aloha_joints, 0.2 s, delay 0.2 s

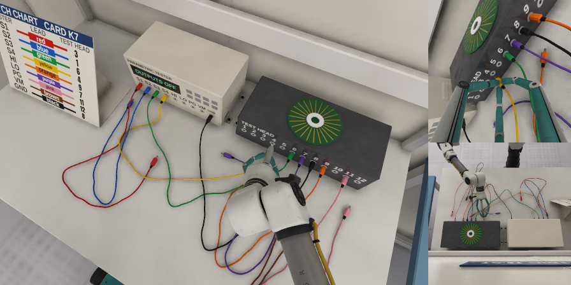R joints 110 67 -105 107 -123 48 51, 717 -290 60, 76 6 -65, -65 -5 -76, 7, tips 0 -6 198, 10 5 199, -11 5 199. Torso joints 254. Base. Camera 386 -288 724, 40 21 -89, 47 -88 0
[1.922, 1.162, -1.826, 1.869, -2.140, 0.844, 0.886, 0.04, 0.000, -0.006, 0.198, 0.010, 0.005, 0.199, -0.011, 0.005, 0.199, 0.254, 0.000, 0.000, 0.000]

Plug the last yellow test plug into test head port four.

[1.908, 1.125, -1.824, 1.804, -2.122, 0.819, 0.860, 0.00, 0.000, -0.003, 0.197, -0.007, 0.000, 0.192, 0.007, 0.001, 0.192, 0.254, 0.000, 0.000, 0.000]
